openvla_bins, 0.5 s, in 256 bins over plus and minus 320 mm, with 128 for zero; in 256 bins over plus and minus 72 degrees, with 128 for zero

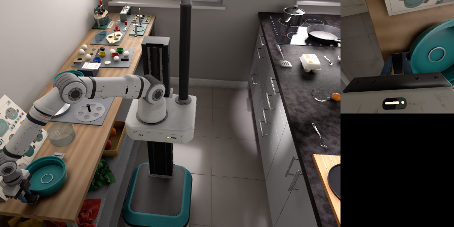R -616 355 1204, 1 74 67, 19 -66 73, 25. Base. Camera 1106, -1 -75 -66

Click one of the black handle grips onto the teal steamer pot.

128 131 131 128 128 128 1 128 128 128
